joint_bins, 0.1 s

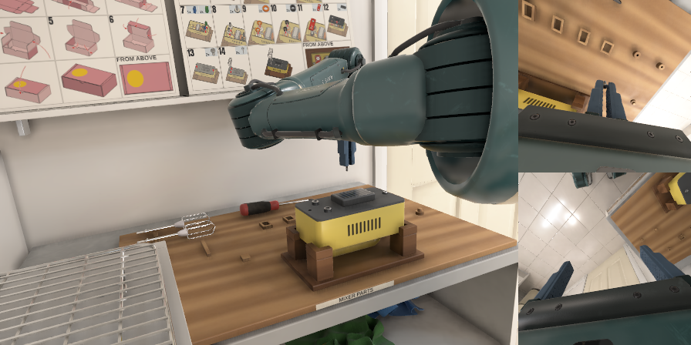R joints 132 15 -101 81 -50 97 -115, 416 -27 1236, 0 0 -100, 0 100 0, 110. L joints 81 47 -67 83 -99 104 74, 527 298 1027, 1 0 -100, 64 -77 0, 7. Torso joints 414. Base. Camera -270 352 1213, 95 18 -25, 16 -98 -9

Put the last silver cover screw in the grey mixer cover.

128 128 128 128 128 128 128 255 126 144 132 149 136 130 130 1 128 128 128 128
